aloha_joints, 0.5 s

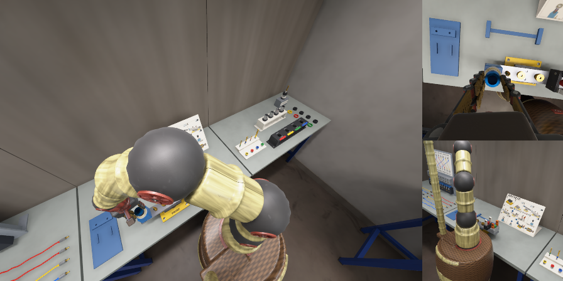R joints -48 4 36 102 -6 34 43, 377 366 1056, 9 2 -100, 17 -99 0, 40. Torso joints 337. Base. Camera 38 155 1822, 52 -35 -78, -55 -84 0
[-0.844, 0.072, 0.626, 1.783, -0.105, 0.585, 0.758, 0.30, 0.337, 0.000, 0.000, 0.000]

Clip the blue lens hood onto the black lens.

[-0.845, 0.088, 0.638, 1.779, -0.108, 0.562, 0.762, 0.21, 0.337, 0.000, 0.000, 0.000]
